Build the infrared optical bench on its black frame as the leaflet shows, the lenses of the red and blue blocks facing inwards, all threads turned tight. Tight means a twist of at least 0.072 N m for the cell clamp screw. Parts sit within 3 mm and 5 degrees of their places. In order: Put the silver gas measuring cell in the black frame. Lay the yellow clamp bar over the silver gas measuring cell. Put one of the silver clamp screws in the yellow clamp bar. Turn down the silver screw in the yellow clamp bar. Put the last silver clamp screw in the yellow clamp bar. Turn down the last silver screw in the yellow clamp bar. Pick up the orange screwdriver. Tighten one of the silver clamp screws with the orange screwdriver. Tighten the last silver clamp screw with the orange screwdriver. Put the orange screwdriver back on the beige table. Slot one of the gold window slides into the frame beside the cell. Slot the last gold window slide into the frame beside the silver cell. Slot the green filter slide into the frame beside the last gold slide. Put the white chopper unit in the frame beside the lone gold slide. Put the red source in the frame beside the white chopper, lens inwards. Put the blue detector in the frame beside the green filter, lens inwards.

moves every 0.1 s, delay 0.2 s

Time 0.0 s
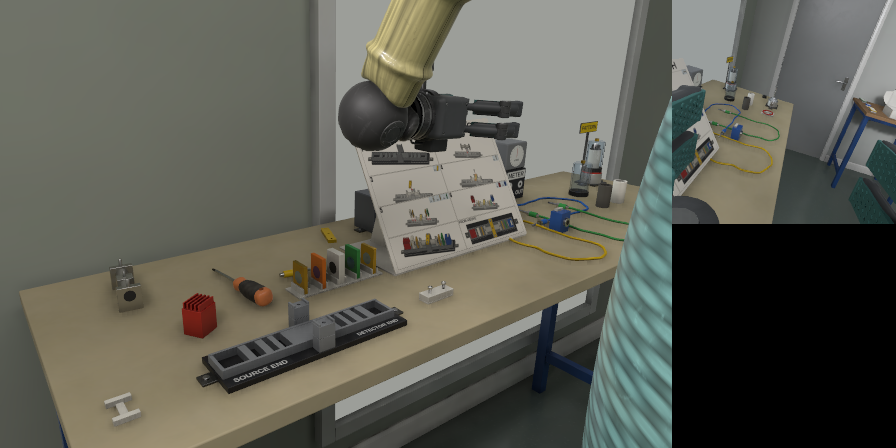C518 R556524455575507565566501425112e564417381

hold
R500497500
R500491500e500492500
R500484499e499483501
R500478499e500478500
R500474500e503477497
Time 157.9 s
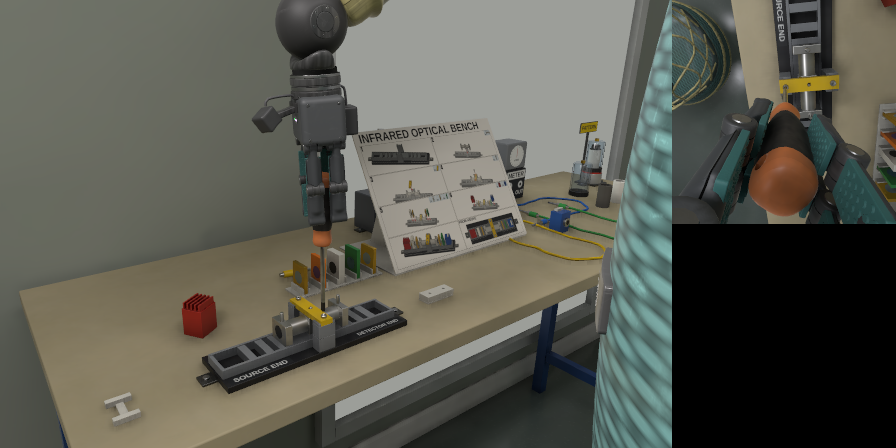C518 R497550422506600502475499597029e587426457

R498503499501500498500
R498504499
R499504499500502500500
R500503500500509500500
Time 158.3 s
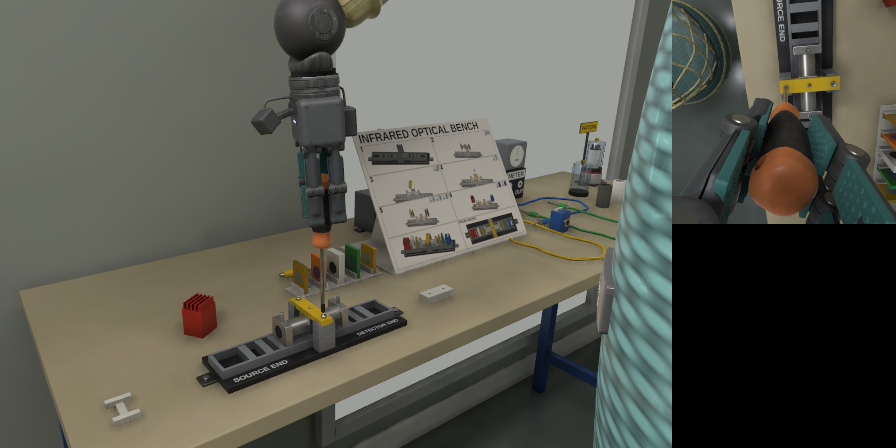C518 R497551422507600503475499597029e586426457

R501504500500518500500
R501504500500529500500
R501504499500536500500
R500504499500539500500
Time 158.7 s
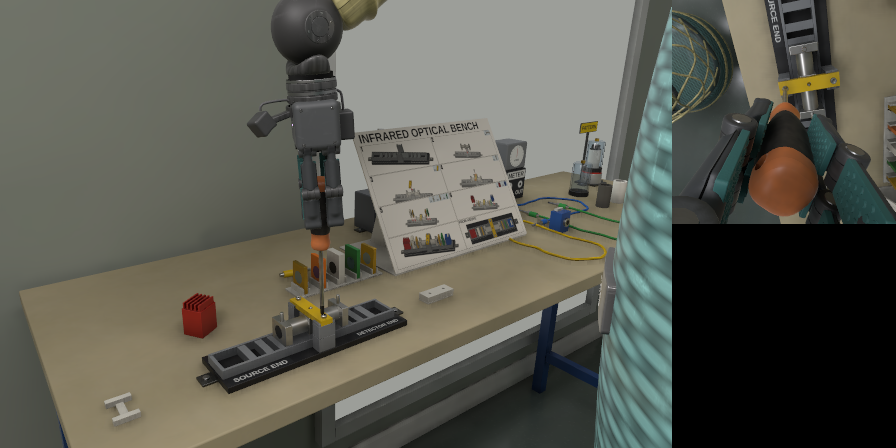C518 R497551422507600501488499599029e584425456

R500504500500539500500
R500504500500532500500
R501504499500524500500
R501504499500513500500
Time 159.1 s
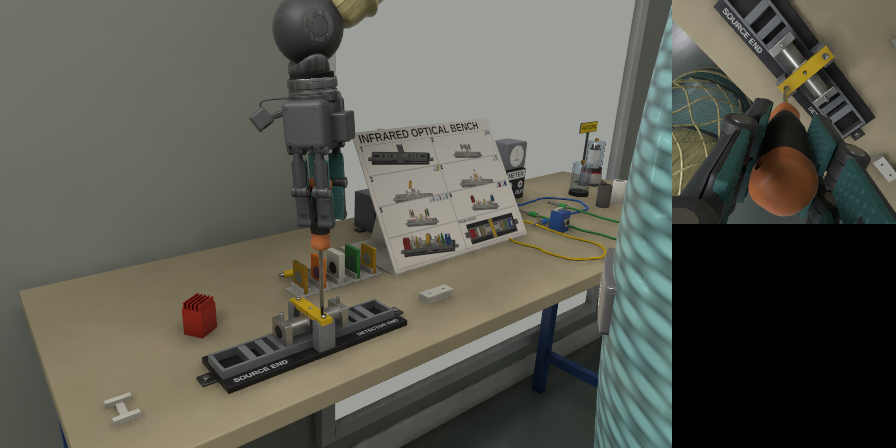C518 R497552421507600497543500590029e583420452

R500504500500505499500
R500504500500501499500
hold
hold
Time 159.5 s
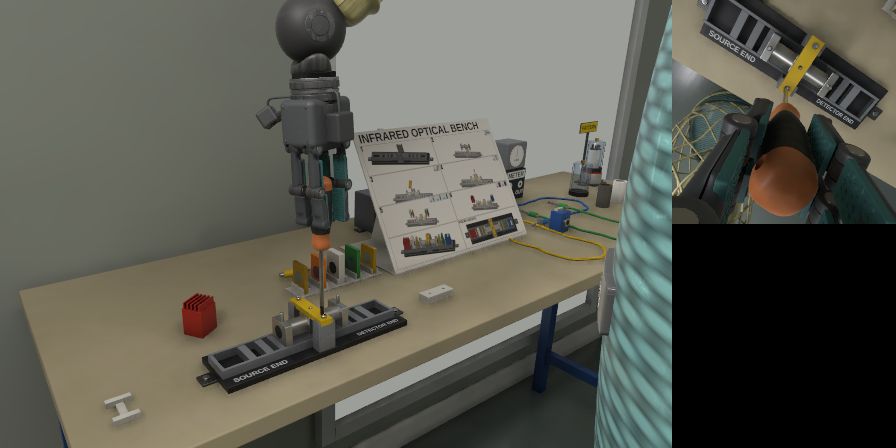C518 R497552421506600496562500578029e582417450

R501504500500498500500
R500503500500496500500
R500496500500491500500
R500490500500484500500
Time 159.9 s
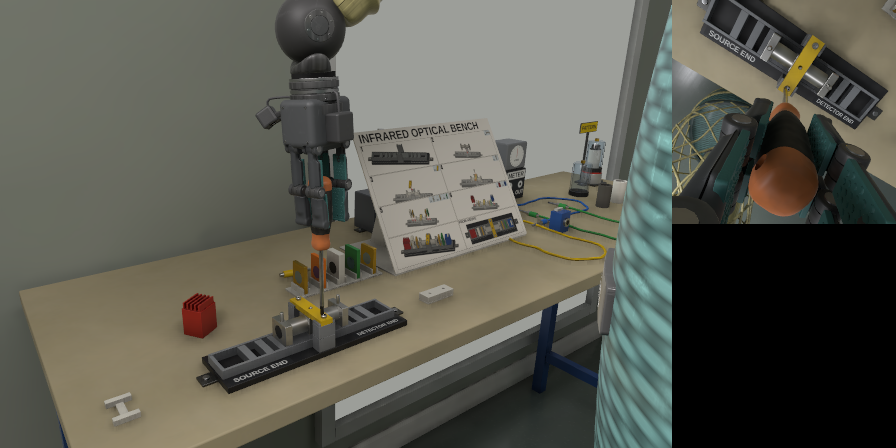C518 R497552421506600496561500579029e582417450

R501490499500472501500
R501495499500463501500
R500499500501459501500
R499500501500458501500
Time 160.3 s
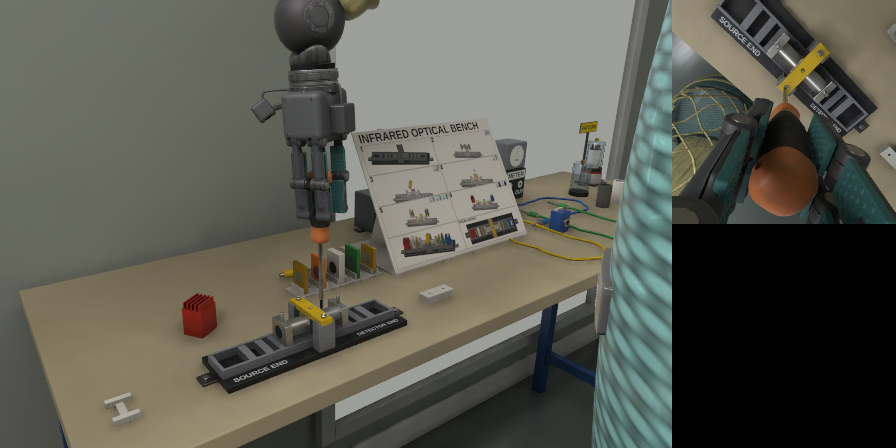C518 R497549421506600497539500592029e586420452

R499500500500458501500e506513510
R500499499501459501500
R501499499501459500500
R500499500501459499500
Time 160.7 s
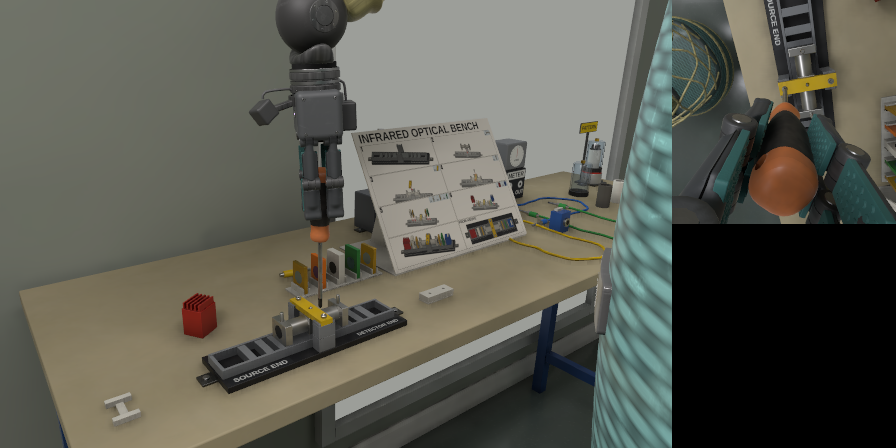C518 R497549422504600501476500597029e589426457

R499500501501458499500
R500500500501459498500
R500502499501466498500
R500504499501476499500
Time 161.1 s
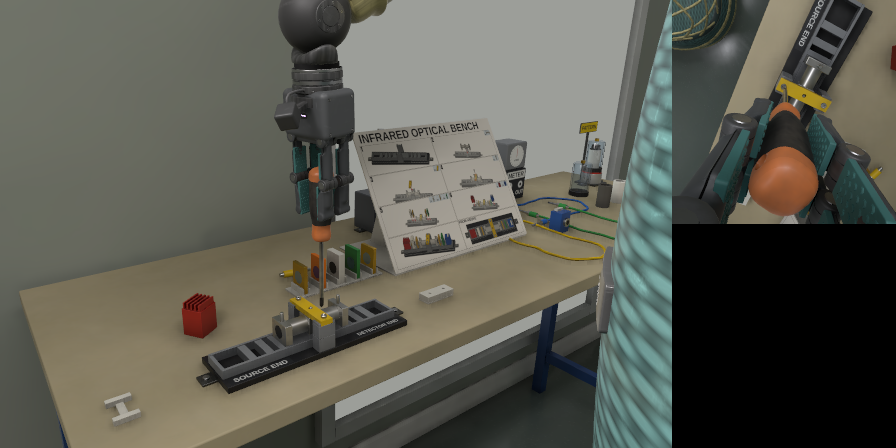C518 R497548422503600505424499565029e591432461

R500503499501487500500
R500500499500496500500
hold
hold
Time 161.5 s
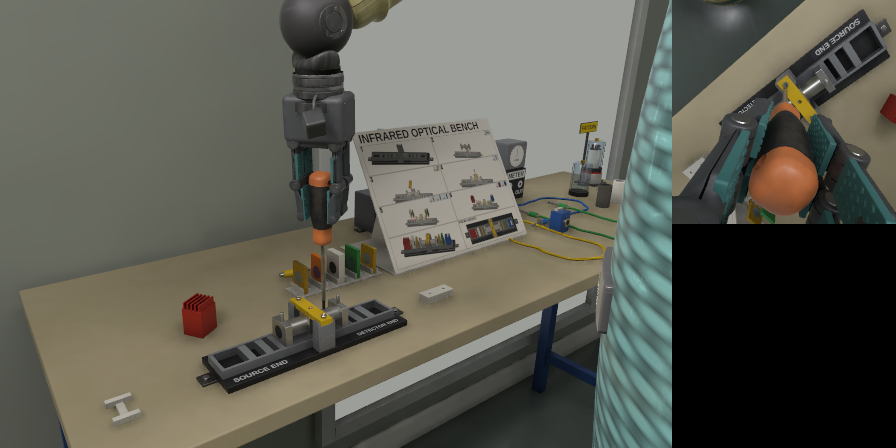C518 R497550422502600508405500531029e591434462

R500502498
R500503497
R500504498
R500504499500502500500
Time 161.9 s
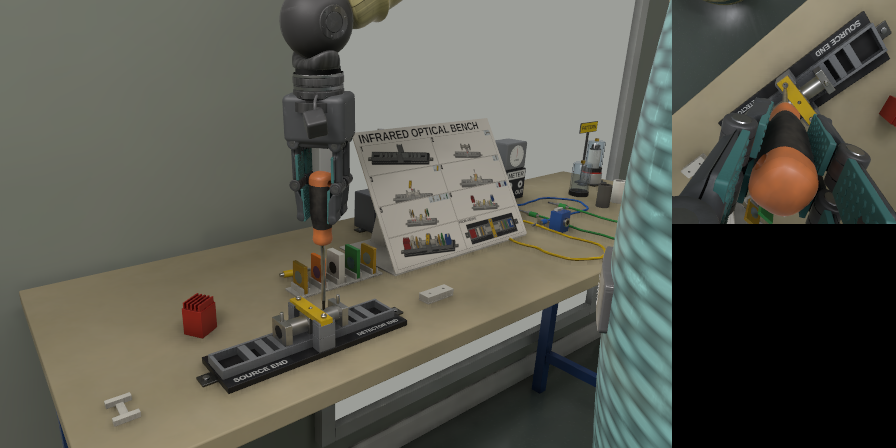C518 R497550422502600507405500531029e591434463

R500504499500512501500
R500503499500525501500
R500501499500538500500
R499501499500547500500
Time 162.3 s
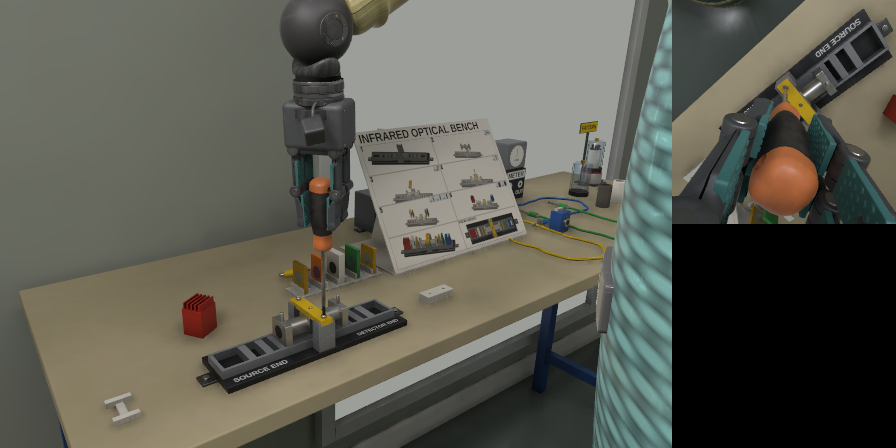C518 R497552421502600507408499538029e589434462

R500501499500551500500
R500501499500552500500
R501501500500552500500
R501501500500552500500
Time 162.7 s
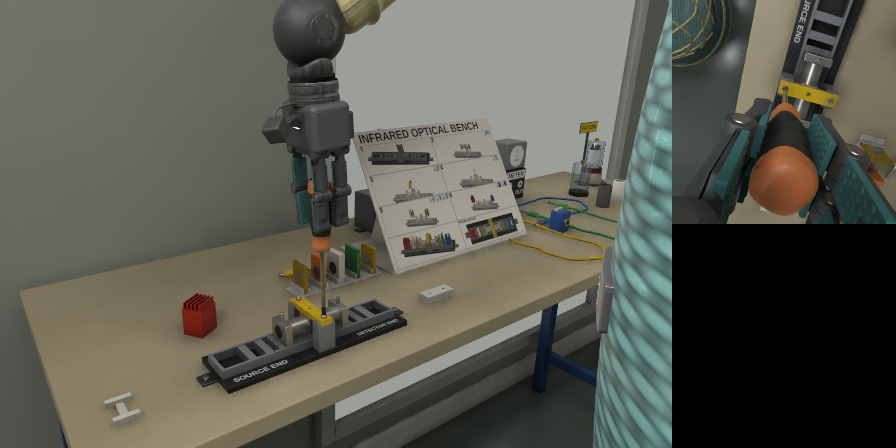C518 R497552421506600505451499587029e586429459

R500500499500552499500
R500500499500553499500
R500500500500554500500
R501500500500553500500
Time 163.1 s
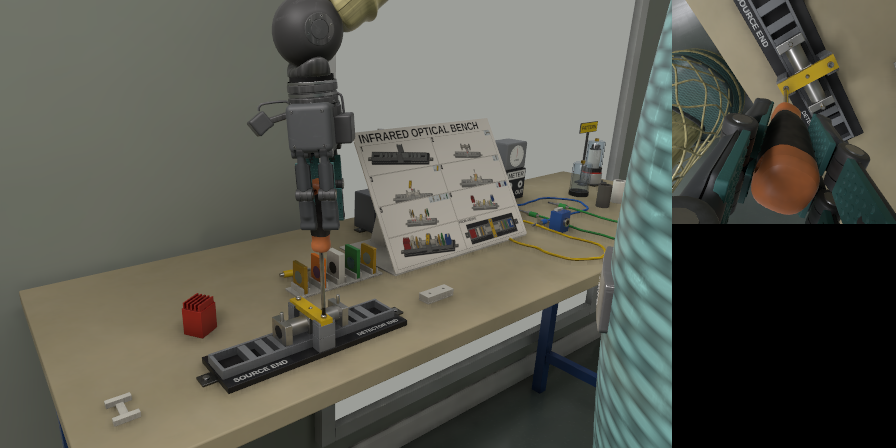C518 R497552421508600499526499596029e583423454

R500500500501555500490e490474476
R500500500501556500490
R500500499501555500490
R500500499500554499500e481470465
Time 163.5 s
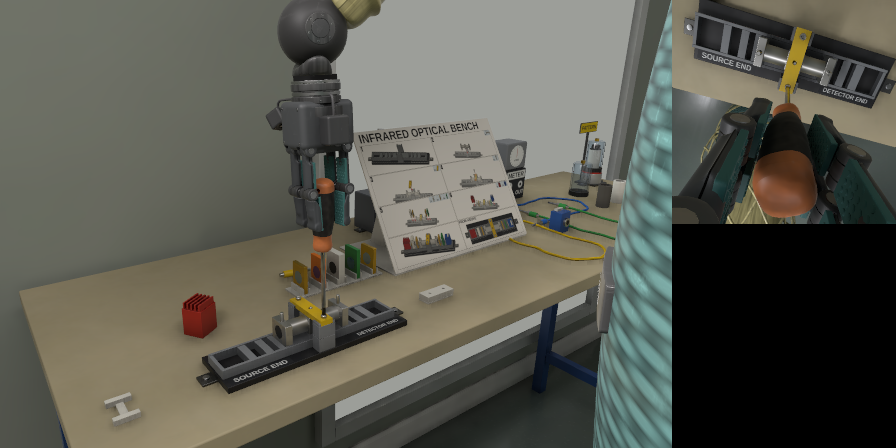C518 R497552421504600493587500549031e581414447

R500500500500556499500
R500500499500555500500
R499499498500555501500
R500499500500555500500
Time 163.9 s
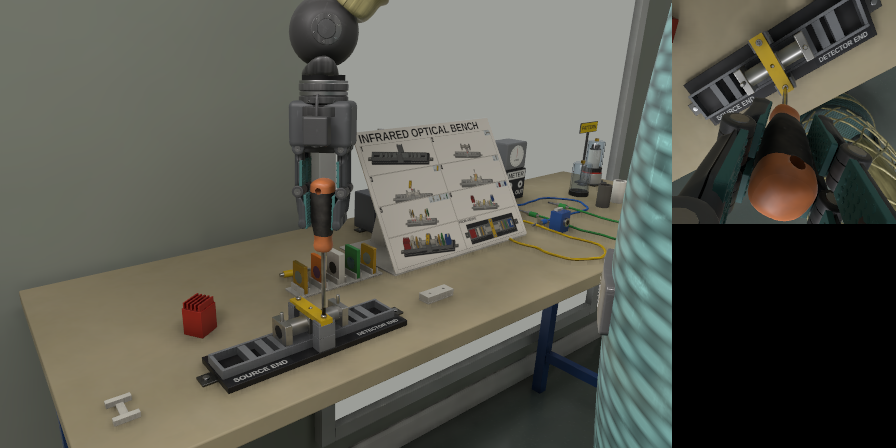C518 R497552422499600493596499472031e573402432

R501500499499554499500
R500500499499553499500
R500499499500545499500
R500499499500533499490
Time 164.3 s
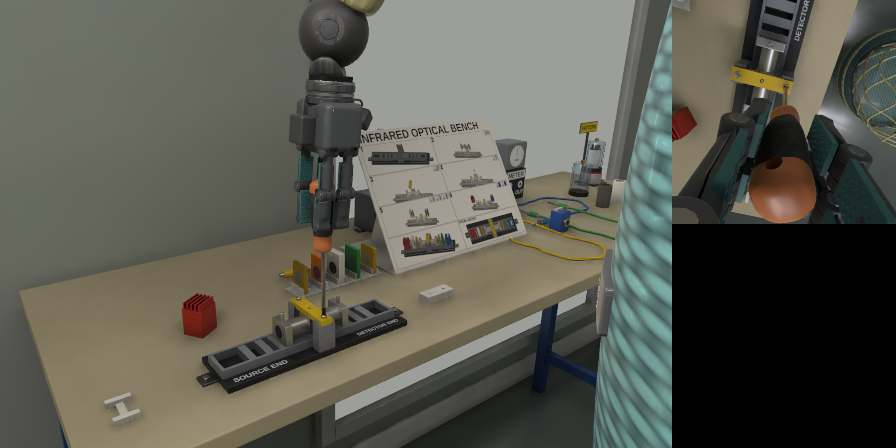C518 R497553421493600496548500412032e563392415

R500500499500520500490
R501500500500508500490
hold
hold
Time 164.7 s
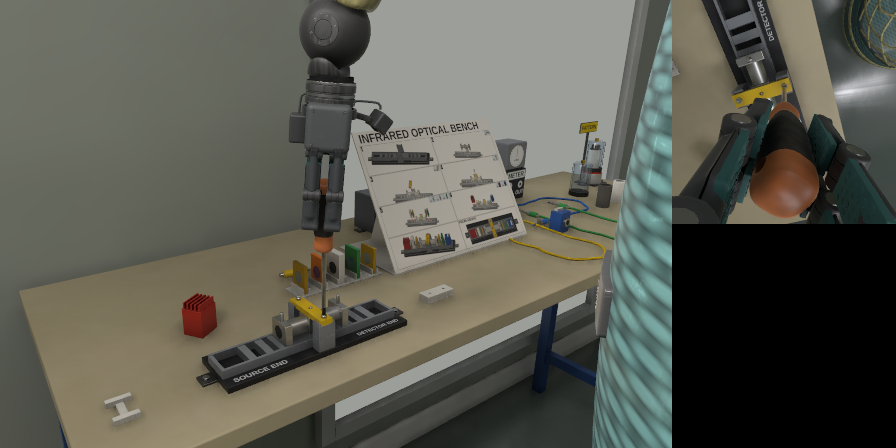C518 R497552421492600500500500400030e554389403

hold
hold
hold
R500500500500498500500
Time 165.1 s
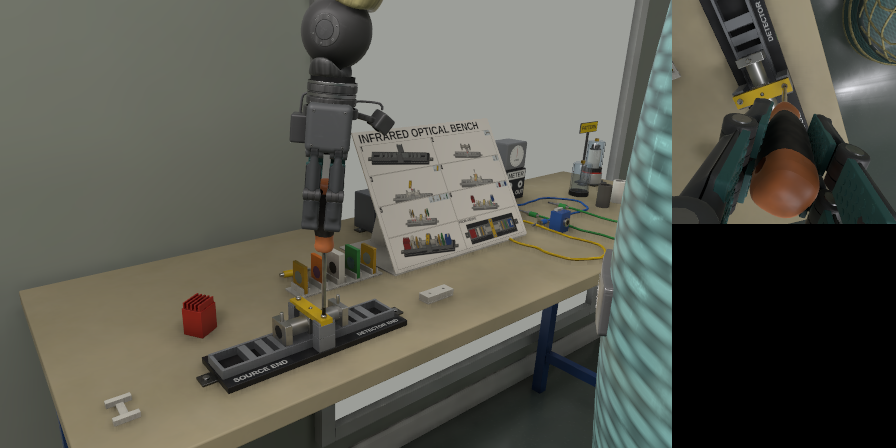C518 R497552421492600500499500400029e554389403

R500499500500493500500
R500493500501486499500
R500488500502480499500
R500491500503471500500
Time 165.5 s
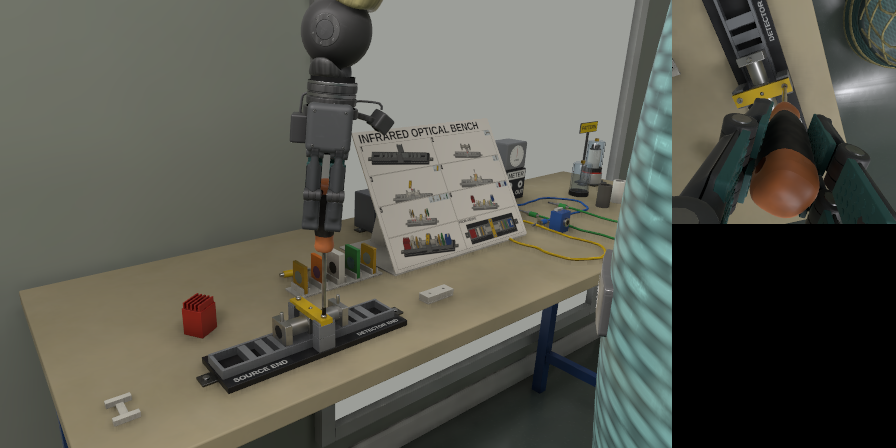C518 R497552421492600499504500400029e555389404

R500497499503462500500
R500500500503459499500
R500500501503458499500
R500499500503458500500e517510524
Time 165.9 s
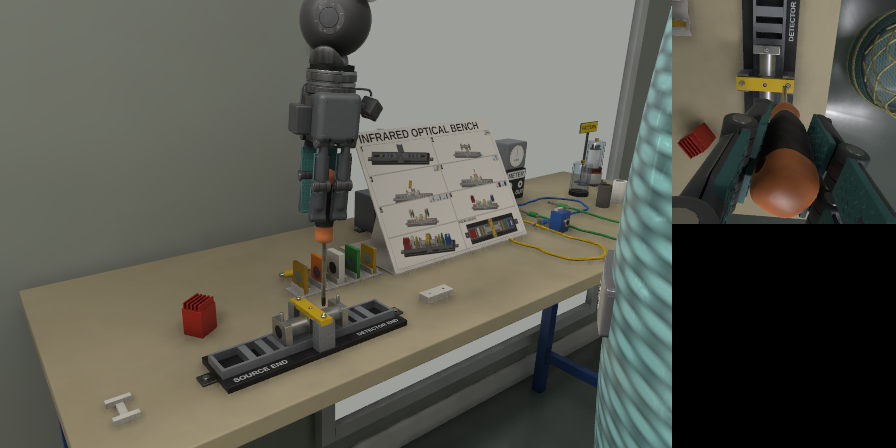C518 R497549421493600500545503411029e562389409

R500499500504458500500
R499499499504458499500
R499500500503458499500
R500500501503458499500
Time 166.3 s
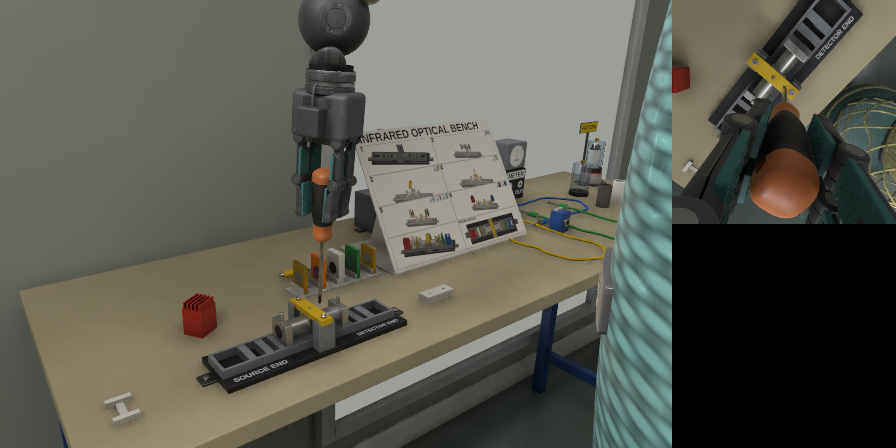C518 R497549422494600501590506457029e570393420

R501500501503459499500
R500499499503459499500
R499499498503458498500
R500500499503458498500
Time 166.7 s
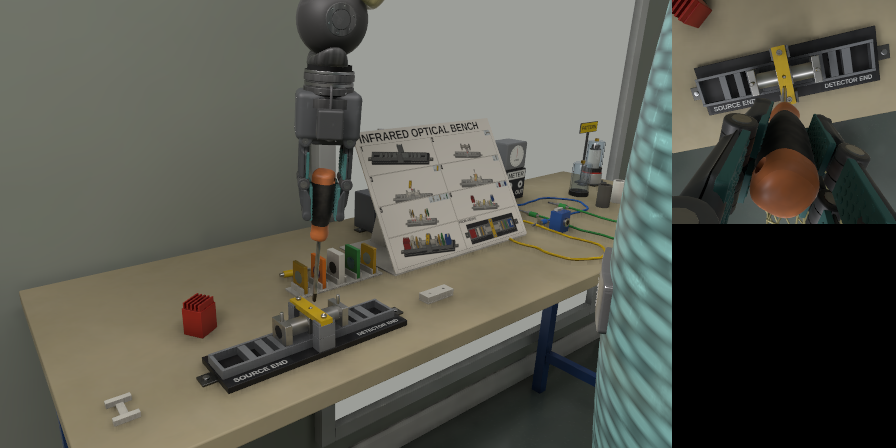C518 R497549422494600502598505520029e578401432

R500500500502458498500
R500500500502457498500
R500500500503457499500
R500500500503458499500
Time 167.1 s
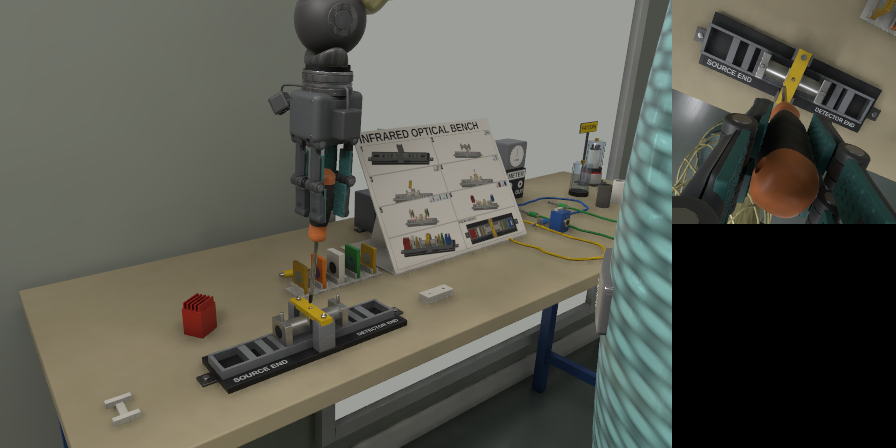C518 R497549422495600503567501575029e585410443

R500499499503458498500
R500499499502458497500
R499499500502457497500
R500500500502458497500
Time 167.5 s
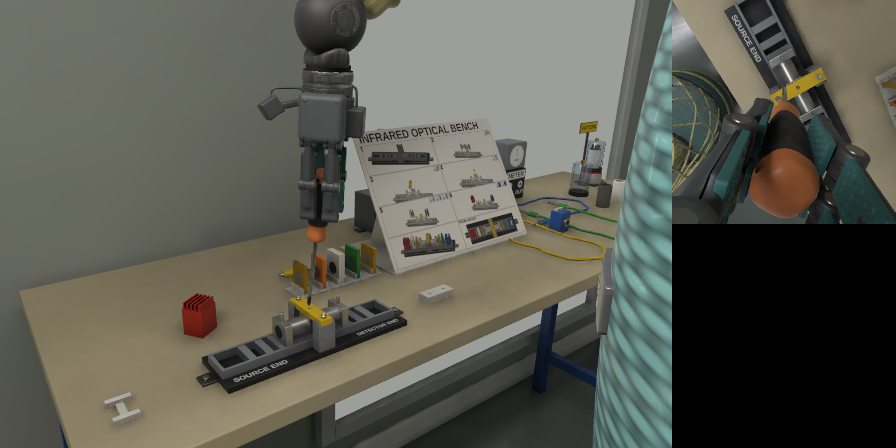C518 R497549422495600504508496600029e590418451

R500500499502458498500
R500499499502458498500
R500499500502458497500
R500500500502457497500
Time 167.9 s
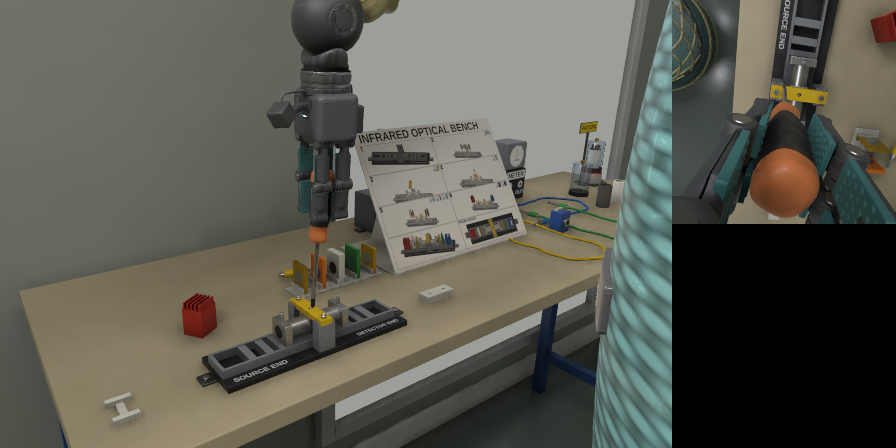C518 R497549422497600505446494584029e592426457

R499500500502457497500
R500499500502458497500
R500500499502459497500
R500503499501467497500
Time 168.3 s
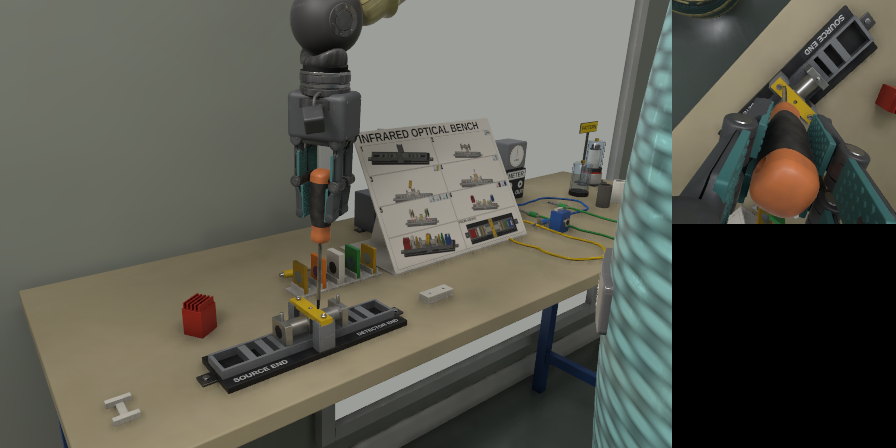C518 R497549422497600506406495534029e594431461

R499504499501476498500
R499503500501487499500
hold
R501499499
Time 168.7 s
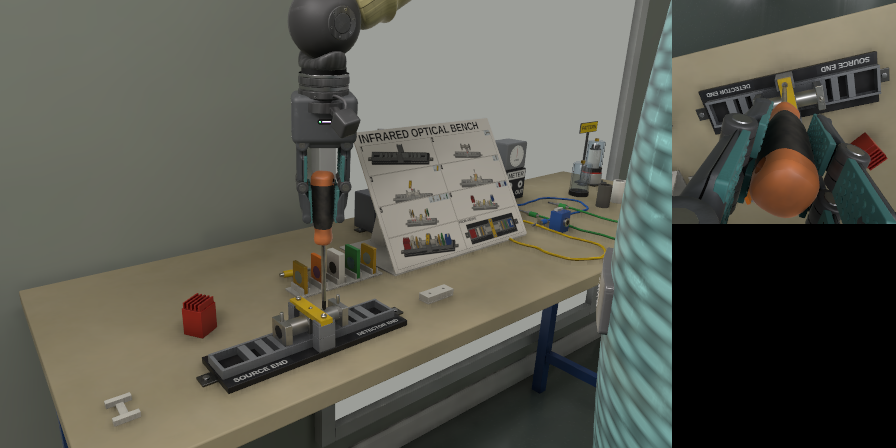C518 R497550422498600507401499485029e594435463

R501499499500500500500
hold
hold
R500502498500500501500
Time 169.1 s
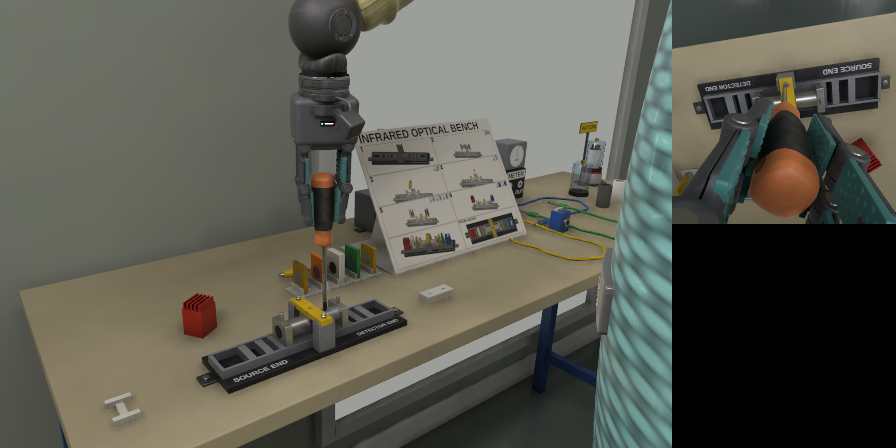C518 R497550422498600507402499480029e594435463

R500504497
R500505498
R500504499501502500500
R500503499500512500500
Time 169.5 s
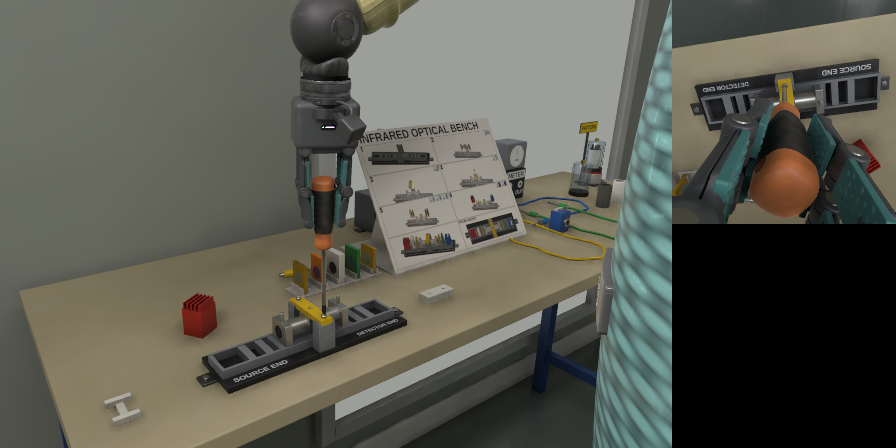C518 R497552422497600507402498480029e593435463

R500504500500524500500
R501503500500537500500
R501503499500547500500
R500503500500552500500
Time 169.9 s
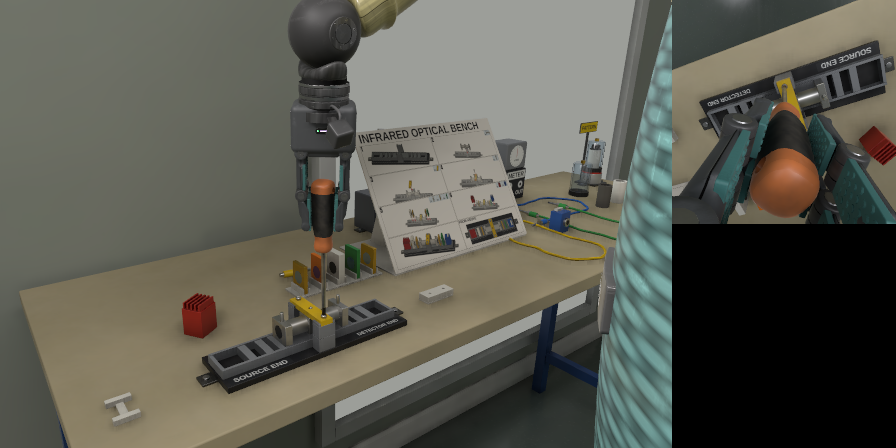C518 R497552422499600508400498506029e591434462

R501503500500553500490
R501503500500554500490e484482486
R500503500500554500490
R499503500501554500469
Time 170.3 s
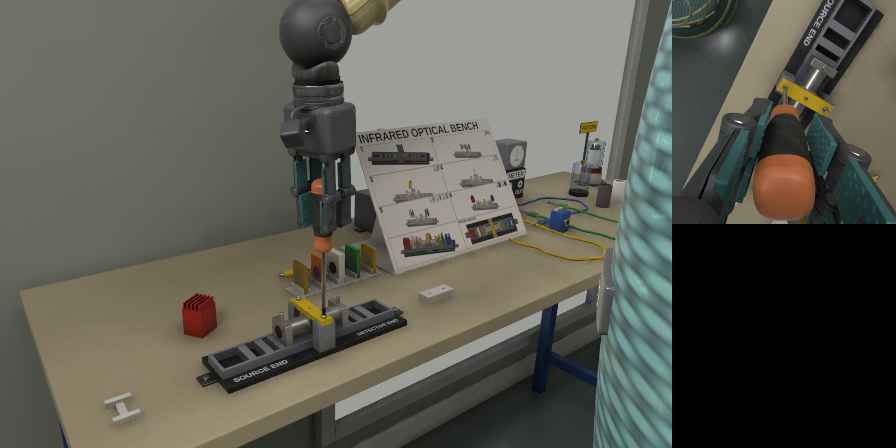C518 R498553421504600507430498572030e586428458

R499502500501554500500
R500502500501555500500
R500502500501553501500
R501502499500545500500
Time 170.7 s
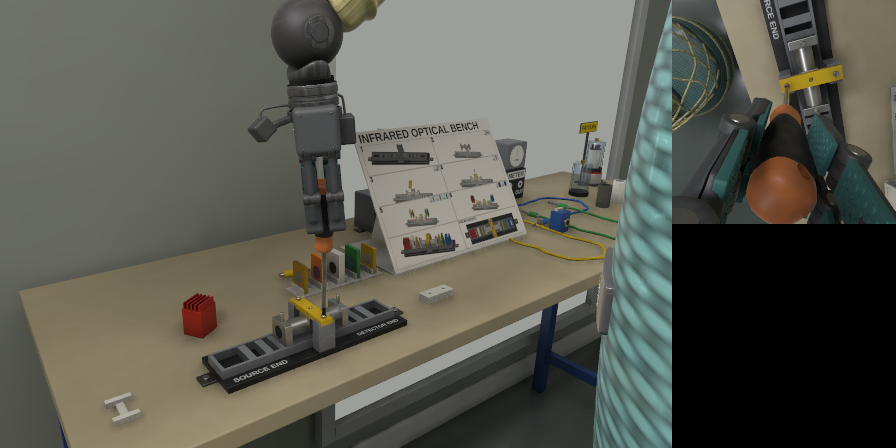C518 R497553421509600501501498600031e581420452

R501502499499535499500
R500501500500521500500
R499501502
hold
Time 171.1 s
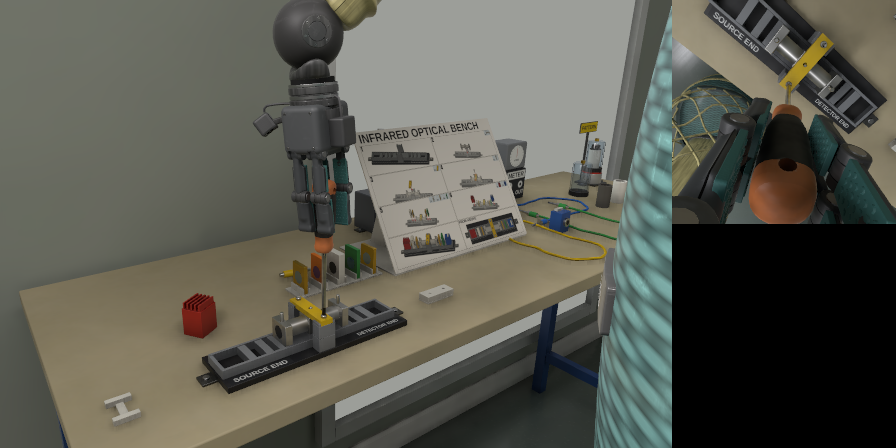C518 R498553421508600496553499585031e579416448

hold
R500501500502498499500
R500499501501495499500
R498487504501492500500
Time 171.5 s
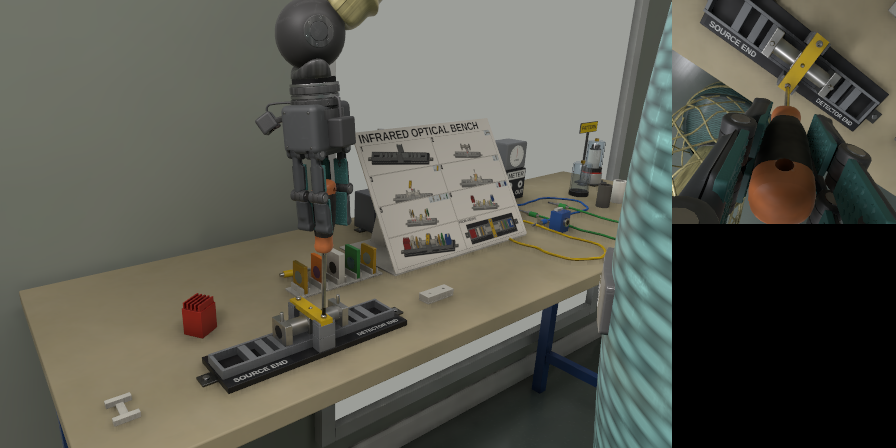C518 R497553421507600496557499582030e579415447

R495475508502489501500
R488481516503477503500
R479496525504465504500e505515514
R474506531505460504500e498520516
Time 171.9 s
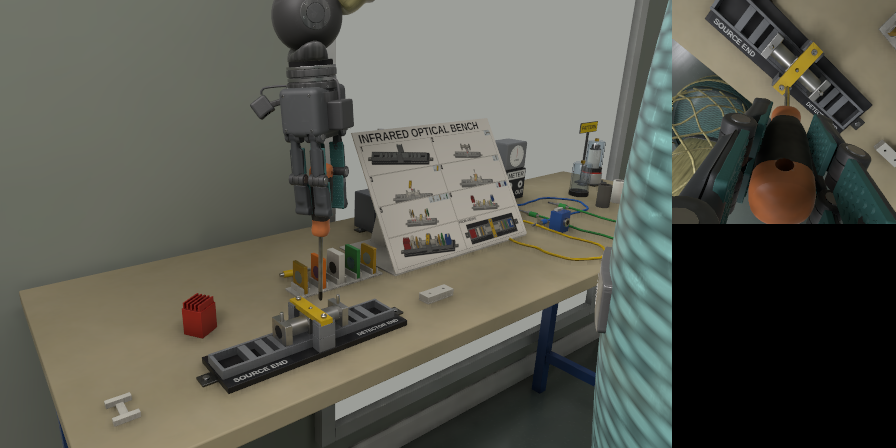C518 R496547424506600499543498590030e583414447

R475508534505459504500e498520516
R476507532506459503500e498520515
R477507530508459503500e496519514
R476507530509459502500e495517512
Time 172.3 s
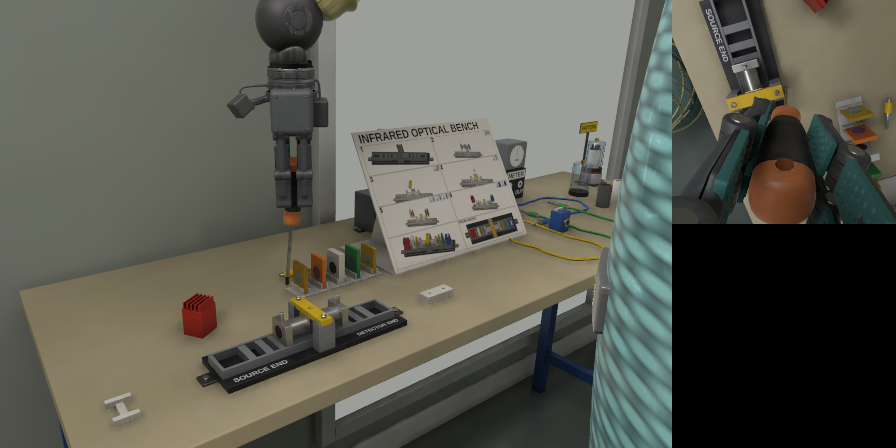C518 R485549437499600507484493598030e583422454

R475507532509459501500e494515510
R476509532510459499500
R476508531511460498500
R476507530512460498500
